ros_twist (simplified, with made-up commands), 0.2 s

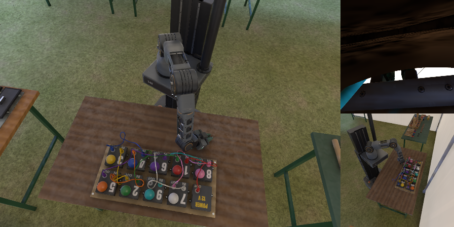R 234 385 25, -74 45 -50, -52 -85 1, 13. Base. Camera 785 444 1058, -46 -27 -84, -54 84 3

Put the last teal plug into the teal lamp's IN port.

twist: {linear: {x: 0.003, y: -0.003, z: 0.064}, angular: {x: 0.03, y: -0.03, z: 0.00}}
gripper: {position: 0.000}
cmd_vel: {linear: {x: 0.000, y: 0.000}, angular: {z: 0.00}}
